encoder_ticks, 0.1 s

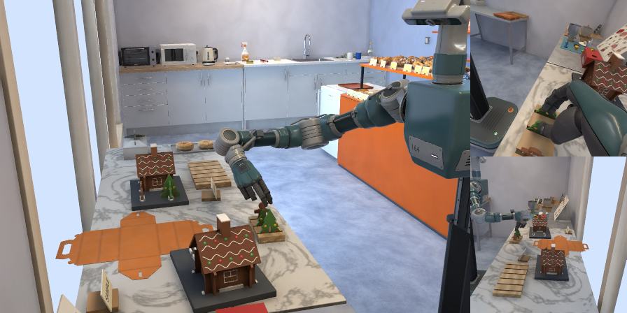R joints 44 52 -40 79 112 -100 -59, 449 -246 106, -43 12 -90, 6 99 11, 18, tips 15 31 124, 23 64 125, 7 64 125, -10 40 66, -21 39 60. Torso joints 748. Base. Camera 817 967 630, -21 -93 -29, -97 23 -2
2547,2644,1590,2943,3317,905,1374,18,15,31,124,23,64,125,7,64,125,-10,40,66,-21,39,60,748,0,0,2048

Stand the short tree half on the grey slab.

2546,2643,1590,2944,3316,908,1374,18,15,30,124,24,64,125,7,63,125,-10,40,66,-21,39,60,748,0,0,2048
